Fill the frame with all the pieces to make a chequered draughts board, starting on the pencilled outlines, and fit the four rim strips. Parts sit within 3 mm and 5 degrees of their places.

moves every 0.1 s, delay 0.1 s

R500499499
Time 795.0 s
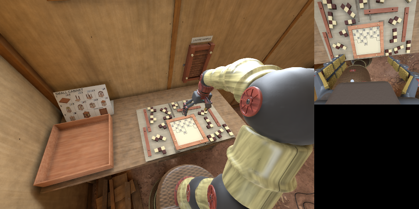C550 R564658365500600500598500518132e549533277

B500496500
B501484500
B503469500
R506499500 B504455500
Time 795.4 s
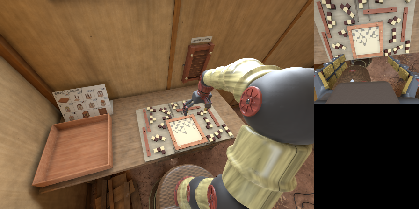C550 R566657366501600500598499518132e552533278

B504447500
B504445500
B504448500
B503457500
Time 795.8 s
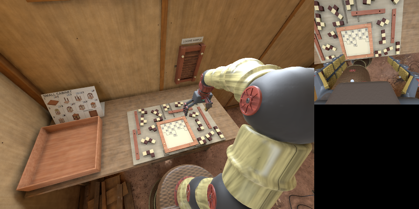C550 R564658365500600500598500518132e548534277

B502470500
B501486500
hold
hold
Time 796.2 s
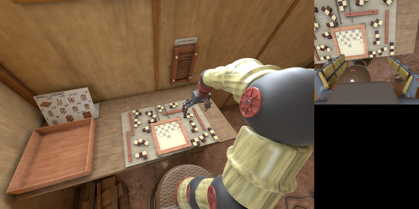C550 R562658365500600500598500518132e547533276

hold
hold
hold
hold
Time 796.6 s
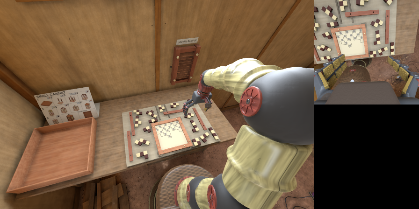C550 R564658365500600500598500518132e549533277

hold
hold
R498500500500501500494
R496504503500503500482
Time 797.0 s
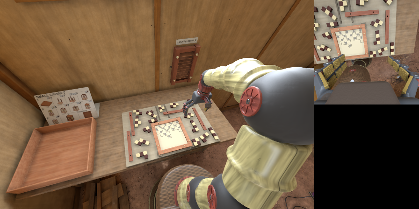C550 R564658366500600500598500517132e549533278

R491512511500507500500
R485520519500513500470
R476528529500519500500
R469533537501524500474
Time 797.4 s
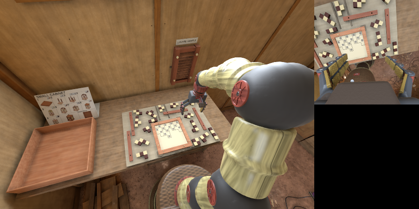C550 R558666374501600499600499500112e549537289

R464536541501528500500
R462536543501529500500
R462536543501529501500
R462536544502529501500
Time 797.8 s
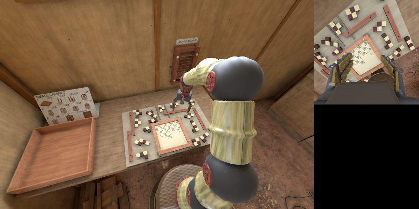C550 R543682391501600499592499461095e544547309

R463536544502530501500
R463536545502530500500
R463536545501530500500
R462536544501529501500
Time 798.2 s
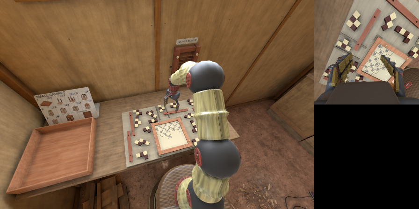C550 R528698409501600498567498426095e537562328

R463536543502528501500
R466536540502527501500
R472536533502523501500
R480535525502517501500
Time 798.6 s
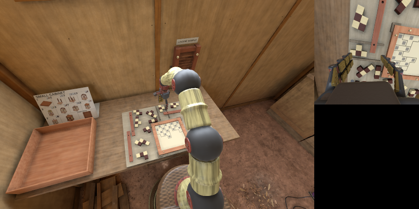C551 R514714425501600498535498406095e529581342

R489530515502510500500
R495523507502505500500
R499514502
R501506500
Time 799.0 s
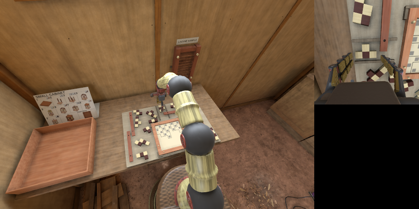C551 R510725429501600499525499403095e527590347

R501500500501500501500
hold
hold
hold
hold
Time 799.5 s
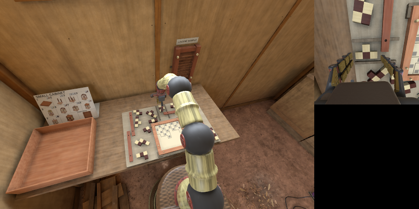C551 R510725430500600500525500403095e527591347

hold
R502498498
R503497498
hold
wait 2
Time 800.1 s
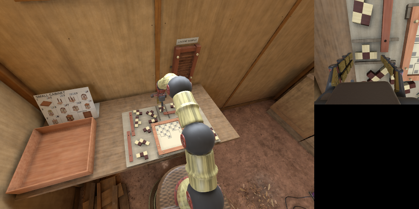C550 R511725429500600500525500403095e527590347

R501500500
R501503500
R502506500
R502508499
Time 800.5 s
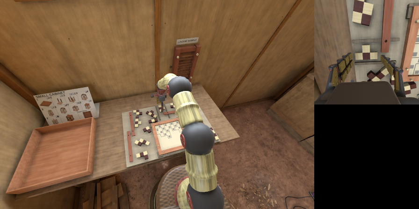C550 R511727430500600500526500403095e527592348

R501508499
R501507499
R501504499
R501502498500501500479
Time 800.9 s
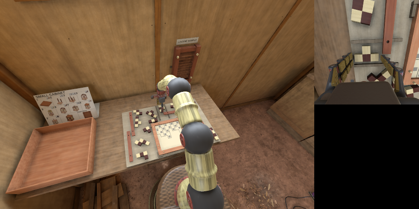C551 R511730430500600500526500403095e527594349

hold
R501498499500500500500
hold
hold
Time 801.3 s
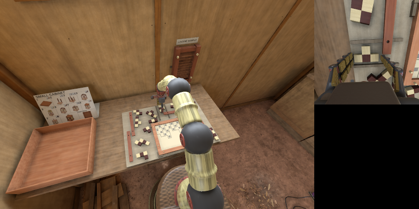C551 R511731430500600500525500403089e527594349

hold
hold
hold
hold
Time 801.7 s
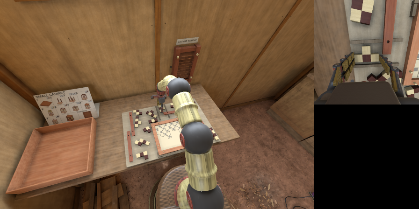C551 R511731430500600500525500403083e527594349

R501496499
R501492499
R501484499
R502477498500499500500
R503473496500495500500
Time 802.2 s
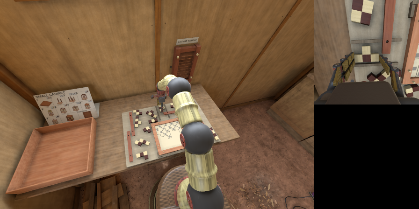C551 R511727429500600500525500403083e527590347

R506475493500490500500
R510482489500482500500
R514490484500474500500
R517495479499466500500
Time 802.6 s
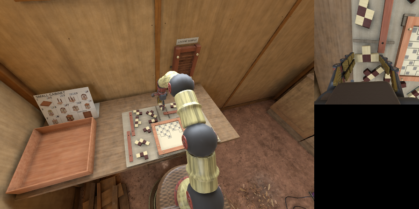C550 R513719427500600500543500410083e529583343

R519497477499461500500
R520498475500459500500
R520498475500459500500
R521499475500459500500
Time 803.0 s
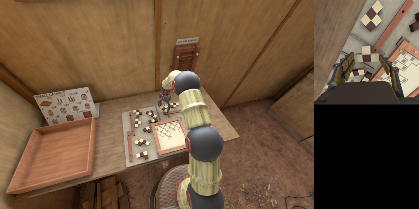C550 R521718417500600501584500446083e533577338

R520499476499458500500
R520499475499458500500
R520498476500458500500
R520498475500459500500
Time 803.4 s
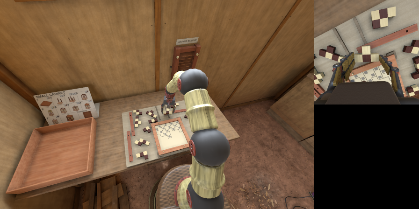C550 R528718408500600500600500503083e537572334

R520498475500459499500
R520498475500458499500
R520499475500458500500
R520498475500458500500
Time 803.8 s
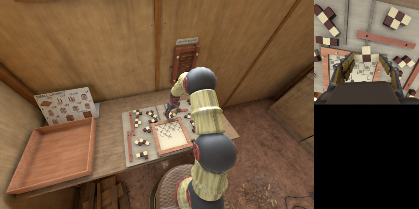C550 R536718398500600500580500559083e541567329

R520499475500459500500
R519499475500459499500
R519498476500459499500
R519499476499459500500
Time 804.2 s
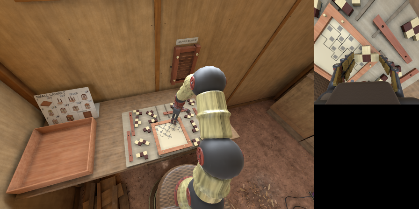C550 R544718388500600501534499594083e545563325

R518500478499462500500
R515503481500469500500
R511506486500476499500
R506508490500485499500
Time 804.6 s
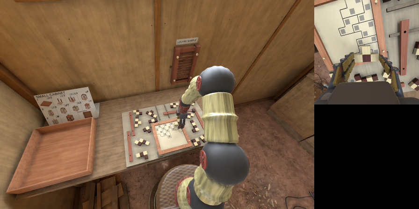C550 R551720380500600500484500599083e549562323

R503507496500493500500
R501504498
R500501499
R500500499
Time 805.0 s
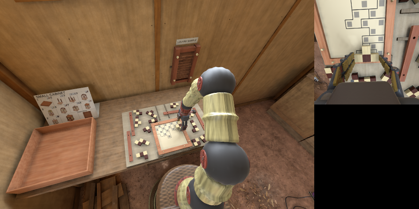C550 R552723378500600500475500597083e549563323

hold
hold
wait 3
R499498499
hold
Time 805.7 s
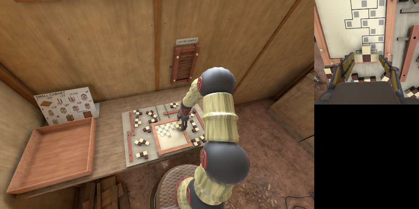C550 R552723378500600500475500597083e549564324

hold
hold
R499499498
R498498498
R498499498500499500500
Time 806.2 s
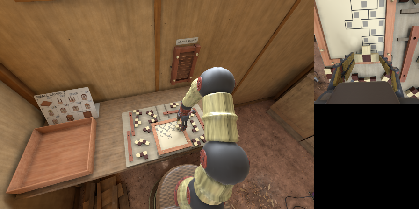C550 R551723378500600500475500597083e549564323

R498500499
R499502499
R500502500
R500503499
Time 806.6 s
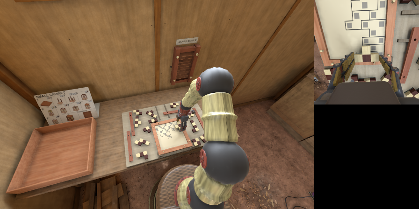C550 R551724378500600500474500597083e549564324

R500504499
R499504498
R499504499
R500504499
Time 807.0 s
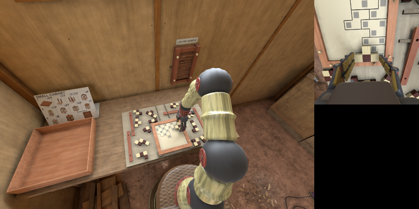C550 R550726378500600500474500597083e548566325

R501504499
R502503499
R501502499
R501501499
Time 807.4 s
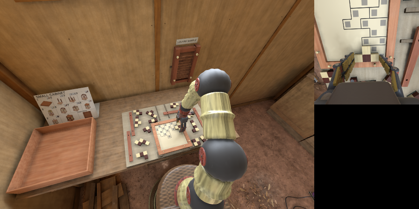C550 R551728378500600500474500597083e549567327

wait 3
R500498499500500500510
R500498499500500500507
hold
hold
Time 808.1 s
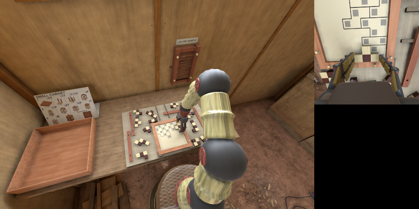C550 R551728378500600500474500597083e549567327

hold
R500499499
R500497499
R500494499
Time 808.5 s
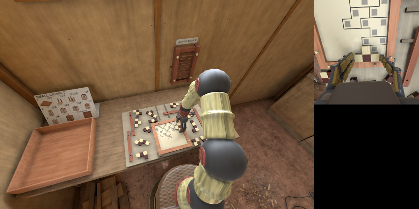C550 R551729378500600500474500597090e549567327

R500488501
R500482502
R499481509500501500500
R498485519500503500500
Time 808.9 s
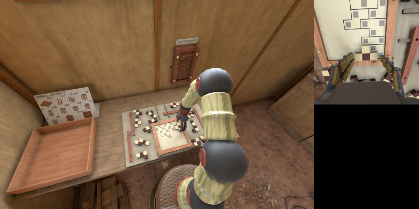C550 R551723379500600500474500597090e548564324

R496492533500504500494
R495496546500505500500
R495499553500506500482
R494498557501507500500
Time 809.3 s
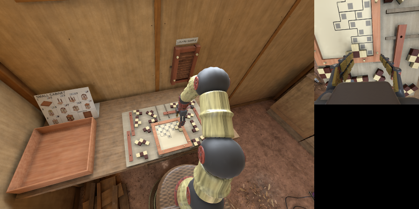C550 R549721394500600499480501598089e547569332

R494498558501507500480
R494497559501507500500
R494498558501506500500
R494499556501506500500
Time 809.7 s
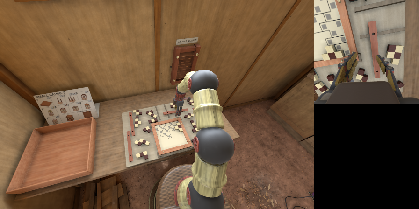C550 R547721418500600499490501600066e546581343

R494501549501506500500
R496503539501505500500
R497504525502503500500
R499504513
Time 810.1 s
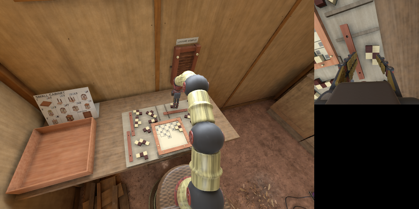C551 R545722437501600499498501600066e545593351

R499503504
R500501500
R500500499
hold
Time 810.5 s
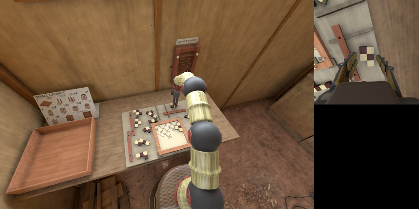C551 R545724440501600500498500600066e545595352

hold
hold
R500500499
R500504499
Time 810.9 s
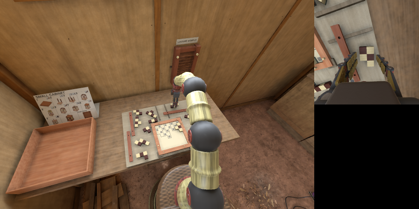C551 R545724440501600500498500600066e545595352

R500507499
R500509499
R500508499
R500508498
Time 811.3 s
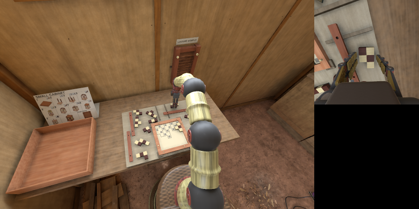C551 R545728440501600500498500600066e545598353

R500504499
R500502499500501500479
R500500499
hold
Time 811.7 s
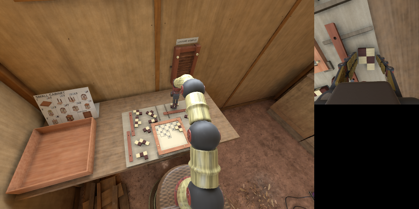C551 R544730440501600500499500600066e545599353

hold
hold
hold
hold
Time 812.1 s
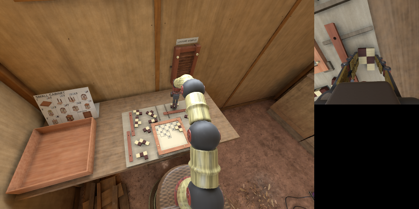C551 R544730440501600500499500600055e545599353

hold
hold
R500495499
R500492499
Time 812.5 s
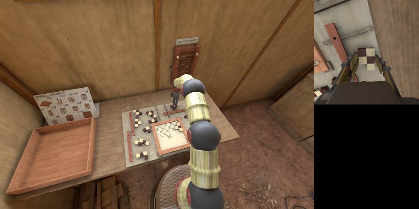C551 R544730440501600500499500600055e545599353

R500484499
R500477497
R497473493500503500500
R494475486500507500500
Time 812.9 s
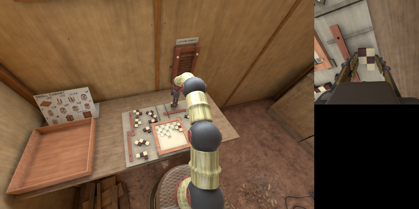C551 R544723438501600500500500600054e545593351

R487481475500513500500
R482488464500518500500
R476495453499523500500
R474497449499526501500
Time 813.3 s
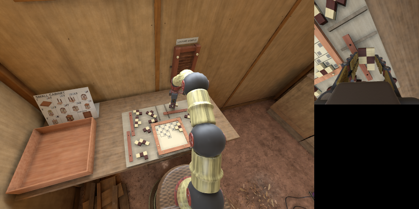C551 R537718426501600501525499597054e541581343

R472498446499527501500
R473498446499528500500
R473498445499528500500
R473499445499528500500
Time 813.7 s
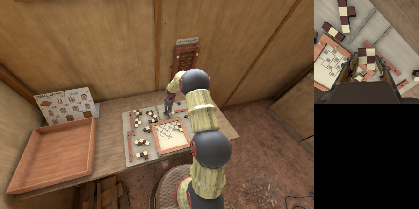C550 R526717404501600501560499580054e535570332

R473499445499529501500
R473498446499529501500
R474498448499527501500
R476500451499525500500
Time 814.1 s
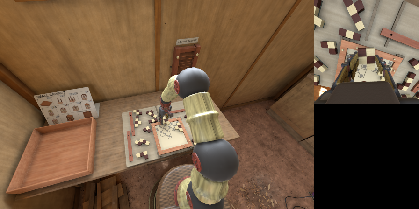C550 R514717382500600501587499549054e529563322

R480503459499521500500
R485506469499516501500
R492508482499510501500
R497507491500505501500
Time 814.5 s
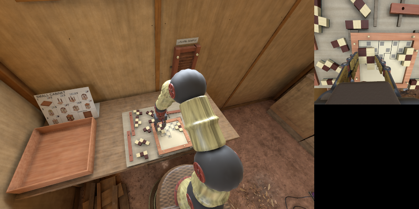C550 R507720370501600500596499527055e525561317

R500504497
R501501499
R501499499500500500500
hold
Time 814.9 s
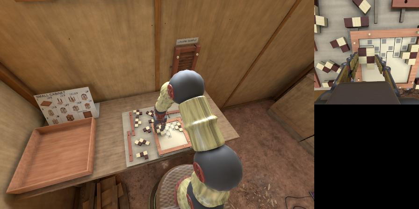C550 R507722368500600500597500526055e524562317

hold
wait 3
R502498500
hold
hold
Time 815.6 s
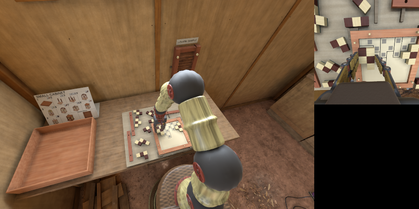C550 R507722369500600500597500526055e524562318

hold
R501499500
R501500500
R502502500500500501500
R502503500
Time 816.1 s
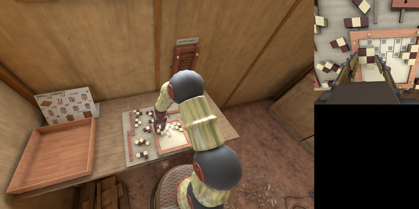C550 R507722369500600500597500526055e524562318

R502503499
R502504499
R502504499
R501504499
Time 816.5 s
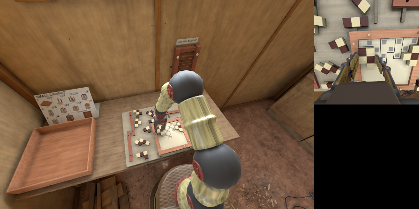C550 R507724369499600500597500526055e524564320

R501504499
R500504499
R500503499
R500502499
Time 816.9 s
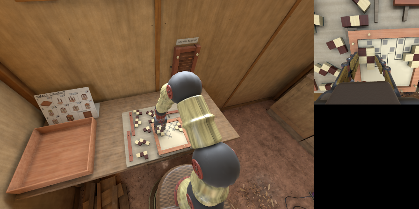C550 R507727369500600500597500526055e524565321

R501501499
hold
hold
R501498499500500500510
R501498499500500500507
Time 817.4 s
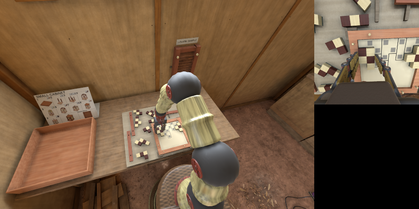C550 R507728369500600500597500526055e523566321

hold
hold
hold
hold
hold
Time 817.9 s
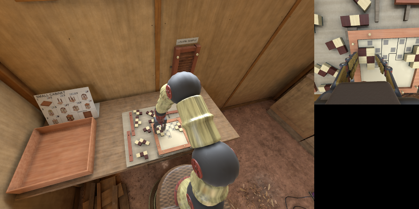C550 R507728369500600500597500526062e523566321

R501496500
R501493499
R501486498500501500500
R499482494500504500500
